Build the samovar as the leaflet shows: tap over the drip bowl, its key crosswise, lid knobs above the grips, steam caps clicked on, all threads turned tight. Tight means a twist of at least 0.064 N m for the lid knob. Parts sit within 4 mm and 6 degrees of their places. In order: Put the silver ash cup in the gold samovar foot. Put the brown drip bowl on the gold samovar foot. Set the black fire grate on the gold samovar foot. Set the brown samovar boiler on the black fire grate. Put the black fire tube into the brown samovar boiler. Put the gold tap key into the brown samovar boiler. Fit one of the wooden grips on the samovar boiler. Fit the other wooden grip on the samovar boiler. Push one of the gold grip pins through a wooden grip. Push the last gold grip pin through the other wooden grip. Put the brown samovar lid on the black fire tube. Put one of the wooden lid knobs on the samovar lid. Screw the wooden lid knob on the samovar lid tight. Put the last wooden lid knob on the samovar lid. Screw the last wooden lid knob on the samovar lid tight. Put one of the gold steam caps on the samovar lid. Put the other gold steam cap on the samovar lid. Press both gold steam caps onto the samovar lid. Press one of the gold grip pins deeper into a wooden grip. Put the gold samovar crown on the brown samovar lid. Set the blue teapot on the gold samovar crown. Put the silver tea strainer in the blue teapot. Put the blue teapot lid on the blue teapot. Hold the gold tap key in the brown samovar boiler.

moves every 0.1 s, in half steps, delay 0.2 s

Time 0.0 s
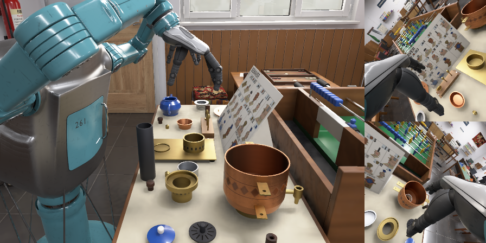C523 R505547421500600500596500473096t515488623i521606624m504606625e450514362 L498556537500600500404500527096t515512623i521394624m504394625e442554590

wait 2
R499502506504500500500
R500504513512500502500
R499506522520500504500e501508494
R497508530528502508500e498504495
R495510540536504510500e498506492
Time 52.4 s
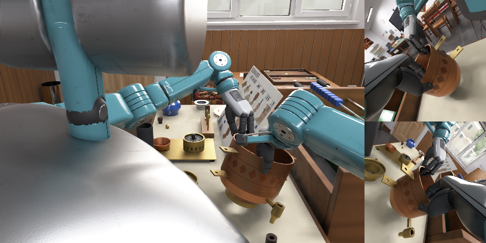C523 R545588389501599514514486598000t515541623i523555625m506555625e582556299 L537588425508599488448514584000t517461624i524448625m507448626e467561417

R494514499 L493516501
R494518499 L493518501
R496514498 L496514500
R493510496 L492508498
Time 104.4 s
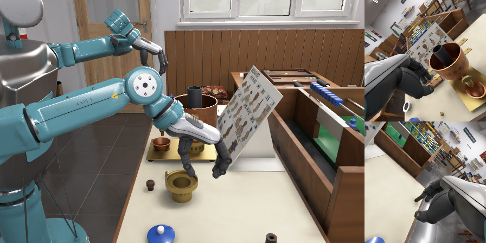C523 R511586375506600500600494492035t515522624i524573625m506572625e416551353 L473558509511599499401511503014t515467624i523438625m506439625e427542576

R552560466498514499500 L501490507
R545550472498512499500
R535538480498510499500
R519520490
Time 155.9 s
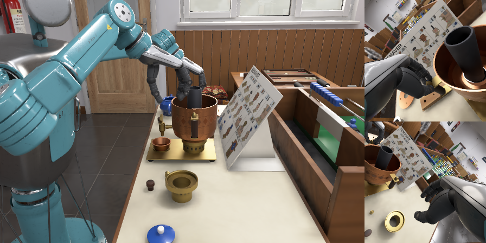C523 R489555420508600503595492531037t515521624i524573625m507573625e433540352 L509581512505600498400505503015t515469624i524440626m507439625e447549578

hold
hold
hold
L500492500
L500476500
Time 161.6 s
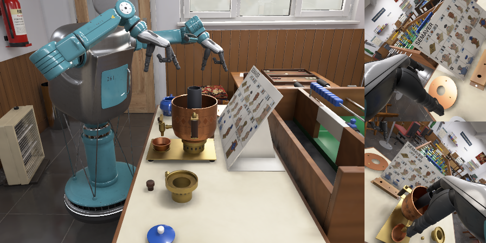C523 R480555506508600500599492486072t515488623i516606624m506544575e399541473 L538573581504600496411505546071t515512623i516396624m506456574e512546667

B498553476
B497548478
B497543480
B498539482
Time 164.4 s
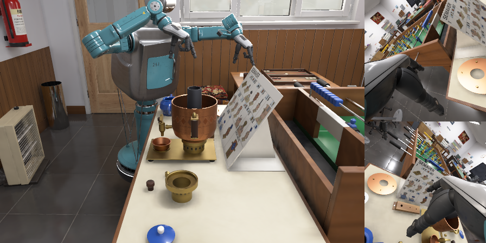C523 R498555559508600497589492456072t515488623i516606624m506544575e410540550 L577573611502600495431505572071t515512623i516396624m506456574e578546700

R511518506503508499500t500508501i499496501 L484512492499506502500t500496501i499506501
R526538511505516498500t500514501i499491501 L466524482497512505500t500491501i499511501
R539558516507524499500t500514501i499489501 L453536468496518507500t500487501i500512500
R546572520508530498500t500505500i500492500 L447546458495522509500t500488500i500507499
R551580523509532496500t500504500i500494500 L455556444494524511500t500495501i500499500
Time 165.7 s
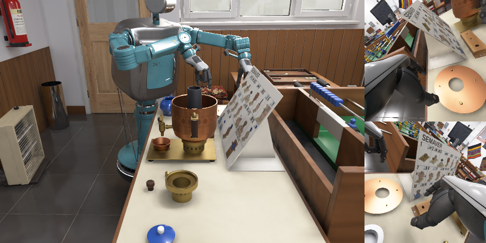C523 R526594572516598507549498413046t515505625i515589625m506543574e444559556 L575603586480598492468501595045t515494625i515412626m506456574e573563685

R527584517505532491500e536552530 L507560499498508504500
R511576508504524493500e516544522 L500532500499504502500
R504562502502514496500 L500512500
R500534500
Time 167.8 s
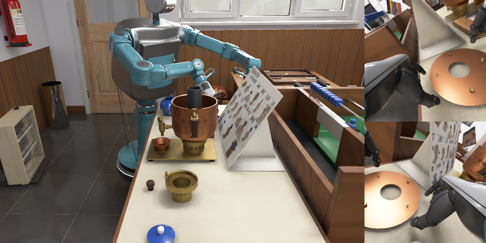C523 R536626575525597505523499403047t515505624i515589625m506544575e452576564 L579626585475597493477501597047t515495625i515411626m506456574e569573682

R500512500 L500512500
R500506500 L500508500
R508504502 L494510499
R514504503 L486508497t499500499
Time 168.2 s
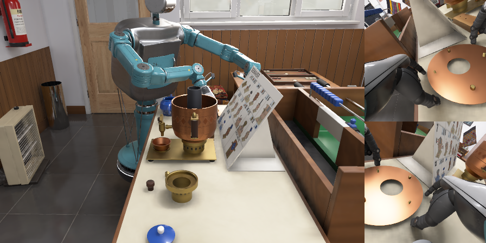C523 R536628575526597505523499403047t515505624i515589625m506544575e452577565 L579627585475597493477502597047t516496625i515411626m506456574e569574681

R518504505 L480508496
R518504505 L480510496
Rt502500500 Lt503499500
L491508500
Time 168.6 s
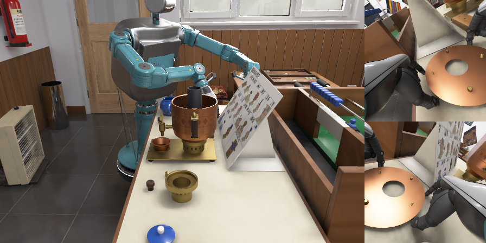C523 R538628576525597505523499403048t513504624i515589625m506544575e454577566 L577627584476597493477501597048t513497624i515411626m506456574e568574681

Rt505501500 Lt504498501i501500500
R505504503i502500501 Lt505498501i502500500
Rt504504501i502497501 Lt504496501i502501500
R505500503t503505501i502495501m500500499e504494500 L492504498t503496501i501501500
R505494503t503506501i502494500m500500497e505490498 L492498498t502494500i501503500m500500498
R506484501 L492488498499502502500m500500497
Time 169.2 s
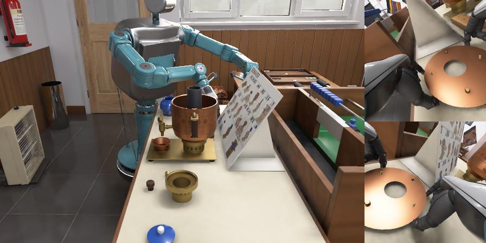C523 R538628576525597505522499403047t513504624i514589626m506544574e455577566 L577627584476597493477501597048t513496624i514410625m506456574e569574681

R505472503m500500497 L492476498m500500497
R505464503m500500497 L492466498t503495501i502505501m500500497
R505466503 L493468496
R504478502 L493480496
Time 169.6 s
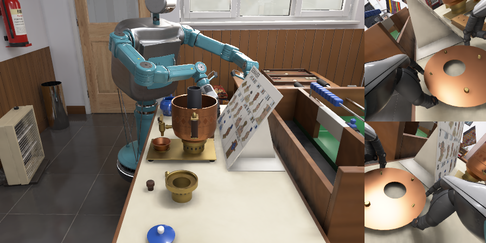C523 R539625576525597505522499402046t513505624i514588625m506544571e455574566 L577625584476597493477501597046t512493624i513409625m506456571e570573682

R504490502
hold
hold
R503492504501494498500 L488490505499496502500
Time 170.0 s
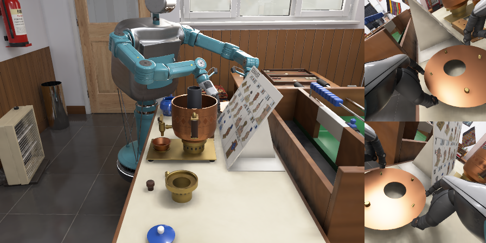C523 R539621575525597505522499402045t513505624i514588625m506544569e455573565 L577621584476597493477501597045t512493625i513410625m506456569e570572682

R499486506501490498500 L482484513499492502500
R496478507501486498500 L478480520500488500500e514486533
R495476509501482498500 L475480525500486500500e517484536
R494474511501480498500 L472474531499482502500
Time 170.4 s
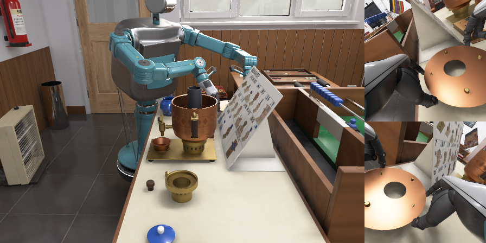C523 R538620576525597506527499404045t512505624i514588625m506544569e454572564 L575619587476597492471501596045t512493625i513410625m506456569e572571686

R493470512501476498500 L470472536499478502500
R493466512501474498500e478476482 L468466539500476500500
R494464515501472498500e478474482 L467464541500476500500
R496464516501472498500e479478484 L467464541499474502500
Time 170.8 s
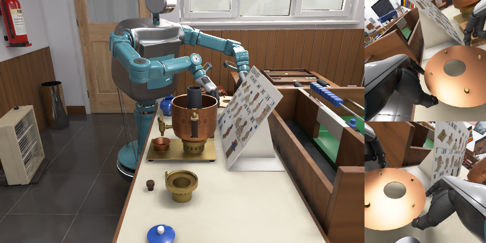C523 R535614578524597510542499409045t512505624i514588625m506544569e449569560 L571614595479597488456501590045t512493625i513410625m506456569e575568696

R498464517501472498500e481480485 L466466543501474503500
R497464519501472498500 L467464541501474503500
R499466520501472498500 L470464540500476500500
R501468519501474498500 L471468537500478500500
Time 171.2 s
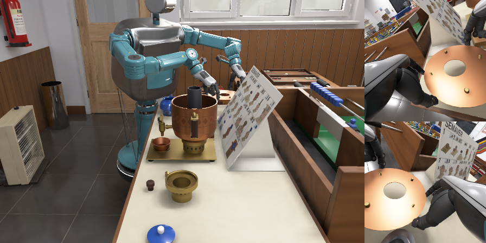C523 R534607581522596515559499419045t512505624i514588625m506544569e445565557 L565607604481597485440501580045t512493625i513410625m506456569e576566703

R502472517501478498500 L474474532500482500500
R503478515501482498500 L478478525500484500500
R503480515501484498500 L481480519499488502500
L485488510499494502500
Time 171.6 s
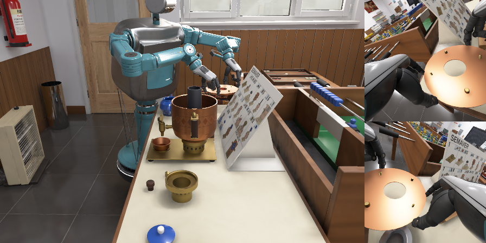C523 R534602583520596518570499429045t512505624i514588625m506544569e443562556 L561602611484597482428501570045t512493625i514410625m506456569e577564706

L492494502
hold
hold
R502492505 L495494497
R502484505e498504508 L495484497e495500497
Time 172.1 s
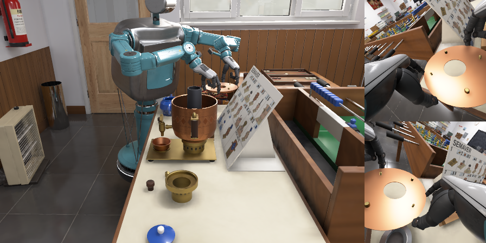C523 R534601584519596519573499431045t512505624i514588625m506544569e443562555 L560600613484597481426501567045t512493625i514410625m506456569e577564707

R502470505501498498500e497504514 L492472498e488498498
R502460505e496496520 L492460498e483490498
R502452505e497488523 L494452499e483482498
R503444506e499482524 L495444497498500499500e483476498
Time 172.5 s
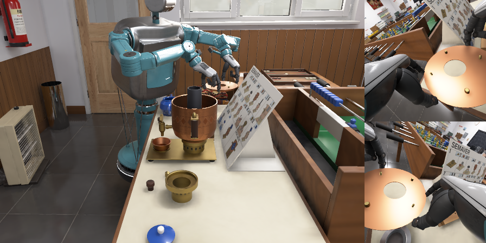C523 R533597584519596519573499432045t512505624i514587625m506544569e442562558 L559596613484597482426501567045t512493625i513410625m506456569e575563707

R503444506e499476522 L495446497e483472498
R502452505e498472521 L496452495e483470498
R502454505e498470521 L496454495e483470498
R503452506e499468520 L495454497e485468499
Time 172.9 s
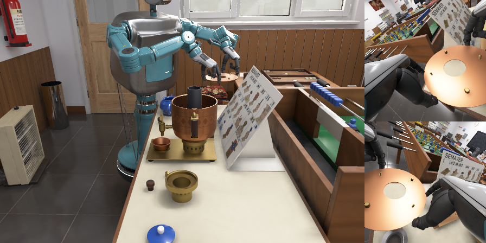C523 R533586584520596519573499432045t512505624i514587625m506544569e441556562 L559585613485597481426502567044t512493625i513410625m506456569e571557707

R503456506e499470520 L496458498e486468501
R503458506e497470519 L495460497e485468499
R504456505e499468520 L496456495e485468499
R502454505e499468520 L495454497e486466497
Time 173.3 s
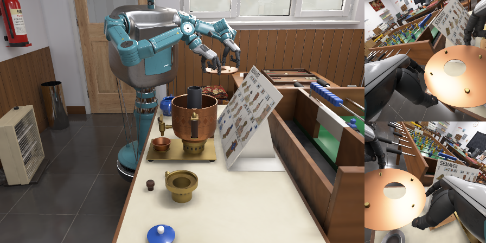C523 R533576584519596519573499432045t512506624i514587625m506544569e440550566 L559575613485597481426501567044t512493625i514411625m506456569e568550707

R503454506e500468518 L495456497e486468497
R504460505e500468518 L496460495e486470497
R504458505e500468518 L496458495e486468497
R502460505e500470518 L496460495e486468497
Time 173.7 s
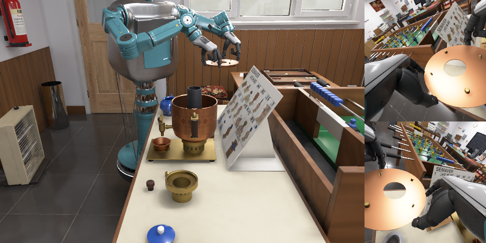C523 R533568584519596519573499432045t512506624i514587625m506544569e439543570 L559567613485597481426501567044t512493625i514411625m506456569e565543707

R502460505e500472518 L495460497e486470497
R504462505e501474519 L495462497499502502500e484474496
R504460505e502474522 L496460495e483474493
R503464506e501476523 L496466495e482476495
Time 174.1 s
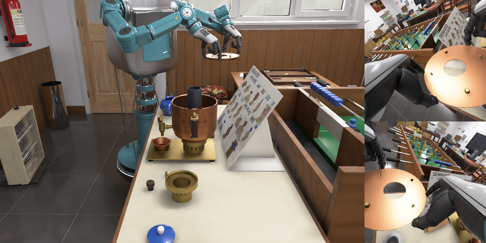C523 R533560584519596519573499432045t512506624i514587625m506544569e439537573 L559559613485597481426501567044t512493625i514411625m506456569e562536707

R503474506e501482523 L496474495500502500500e482480495
R504486505e503498520 L495486497e485496494
Re505508512 Le490506493
L496500495
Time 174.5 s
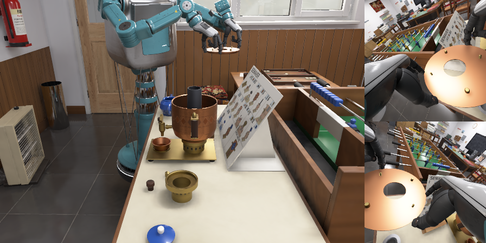C523 R533553584519596519573499432045t512506624i514587625m506544569e439533577 L560553613484597482426501567044t512493625i514411625m506456569e559533707

hold
hold
hold
B500496501
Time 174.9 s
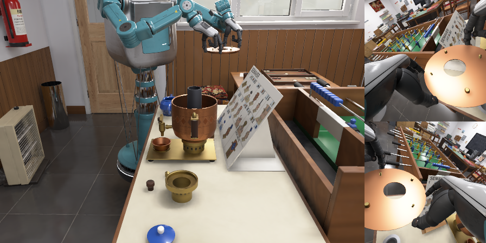C523 R534554584519596519573499432045t512506624i514587625m506544569e439534578 L560553613484597482426501567044t512493625i514411625m506456569e558534707

B499487504
B498474508
B496460511
B496450514
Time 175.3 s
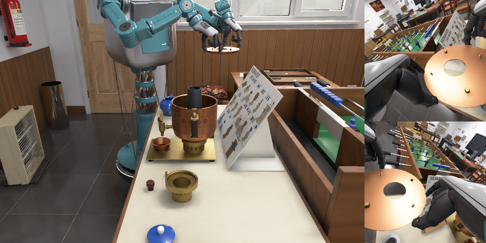C523 R531554582519596519574499433045t512506624i514587625m506544569e436534574 L557553611484597482425501567044t512493625i514411625m506456569e554534705

B495443516
B495440517
B495440517
R502496505 B496443516
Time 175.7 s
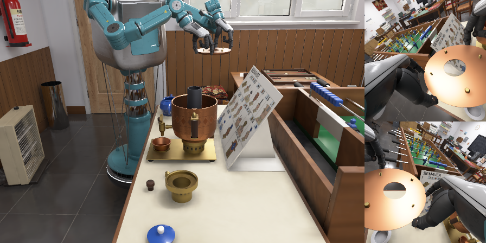C523 R519554572518596520576499436045t512506624i514587625m506544569e423534559 L543553603485597481423501563044t512493625i514411625m506456569e534534695

B496450514
B497460512
B498472509
B499485504
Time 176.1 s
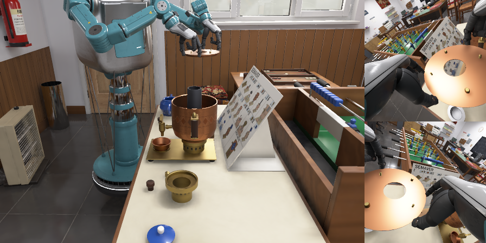C523 R504554560517596521580499439045t512506624i514587625m506544569e411534544 L527553591486597481420501560044t512493625i514411625m506456569e517534684

B500494501
B503495502
B508489504
B512481505
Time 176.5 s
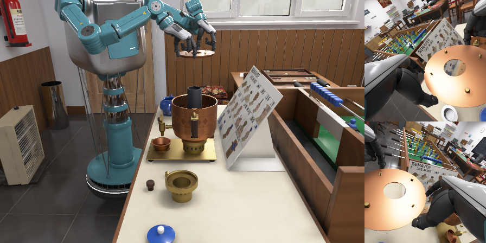C523 R503554558517596521580499440045t512506624i514587625m506544569e409534540 L525553589486597480419501559044t512493625i514411625m506456569e514534682

B516473507
B519467509
B522462511
B525457513
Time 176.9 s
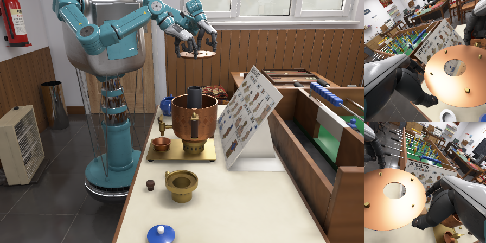C523 R503553547517596521581499442045t512506624i514587625m506544569e410534528 L525553580487597480418501557044t512493625i514411625m506456569e511534672

B528453514
B531449515
B533446516
B535444517
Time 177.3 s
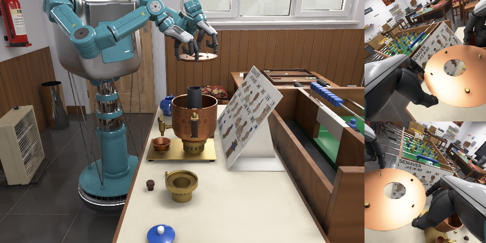C523 R503553531516596522583499445045t512506624i514587625m506544569e412534505 L524553564488597479416501554044t512493625i514411625m506456569e507534653

B536442517
B536440517
B537440518
B537440518
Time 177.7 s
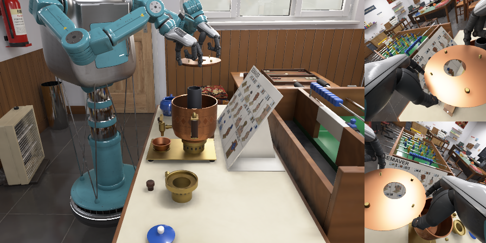C523 R506554507515596523586499449045t512506624i514587625m506544569e415534477 L525553542489597479413501550044t512493625i514411625m506456569e502534629

B536441518
B535443517
B533445516
B531448515
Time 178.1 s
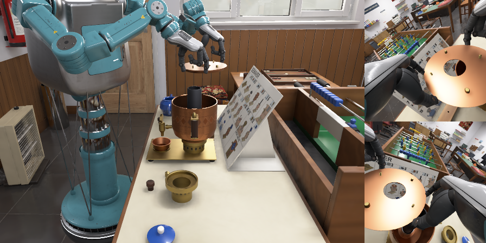C523 R509554483513596524589499454045t512506624i514587625m506544569e421534448 L526553518490597478411501545044t512493625i514411625m506456569e499534605

B529452514
B527457513
B524461512
B520466510
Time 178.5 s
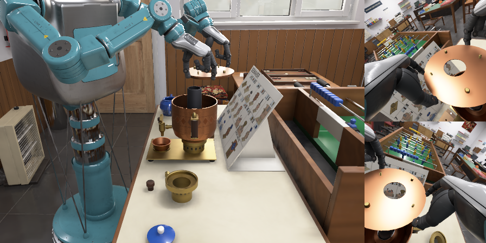C523 R514554460512596524591499459045t512506624i514587625m506544569e426534424 L529553496491597478408501540044t512493625i514411625m506456569e498534585

B516472508
L495496497 B513479506
B509485504
B505492503
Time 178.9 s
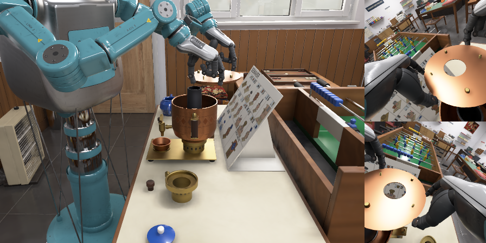C523 R516554449512596525592499461045t512506624i514587625m506544569e430534410 L530553486492597478407501538044t512493625i514411625m506456569e497533573

hold
hold
hold
hold
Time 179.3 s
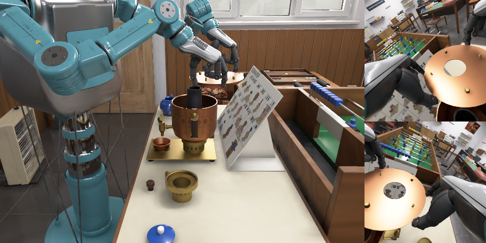C523 R517554447511596525592499462045t512506624i514587625m506544569e430534408 L531553484492597478407501537044t512493625i514411625m506456569e497533571

hold
hold
hold
R499498511502494501500 L487498502499496502500
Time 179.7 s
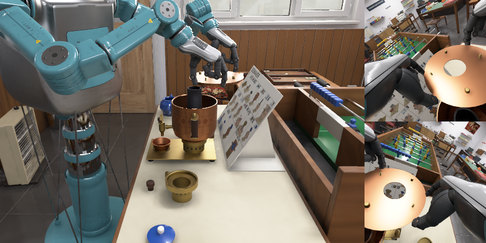C523 R517554447511596525592499462045t512506624i514587625m506544569e430534408 L531553484492597478407501537044t512493625i514411625m506456569e497533571

R494500515502488501500 L477500508499490502500
R491500520502484501500 L469502515500488500500
R490502524501482498500 L465502520500486500500
R489504528501478498500 L457504525499480502500
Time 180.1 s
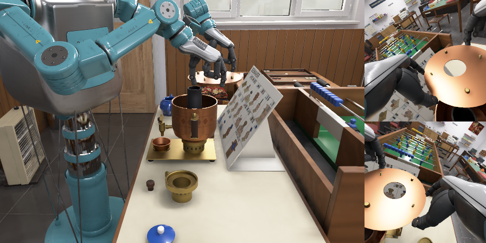C523 R515554449508596526595500469045t512506624i514587625m506544569e430534408 L527554487493597477405500530044t512493625i514411625m506456569e496535572

R488504532502476501500 L451504528499478502500
R486502535502474501500 L447502531499476502500
R486498540502472501500 L446500533499474502500
R485492542502470501500 L444494534499474502500
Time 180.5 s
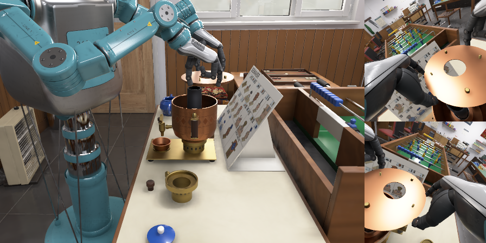C523 R513555455504596527599500485045t512506624i514587625m506544569e429535408 L518555494496597476401499513044t512492625i514411625m506456569e494537576

R486486543502470501500 L445488534502474501500e504494500
R487488545503470499500 L446488533502472501500e512480499
R491494543503472499500 L453492529499474502500e520456504
R502514535502474501500 L467512519499476502500e520458506
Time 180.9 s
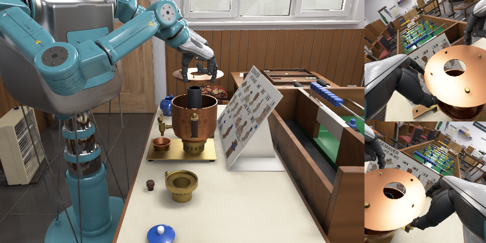C523 R510554462498596527600501503045t512506624i514587625m506544569e431534409 L508553501500597476400499496044t512492625i514411625m506456569e494537577

R512532524502476501500 L484534509501478503500e513476500
R515542515502482501500 L493544501499484502500e505490498
R512540511502488501500 L497540496500490500500e504492500
R506524510 L499522497
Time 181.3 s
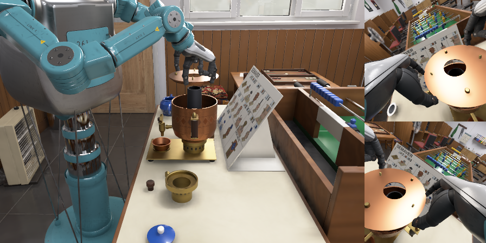C523 R512561466493596527598502519045t512506624i514587625m506544569e432536411 L503560504503597477402498479044t512492625i514411625m506456569e497531578

hold
hold
hold
R498506504 L501510494
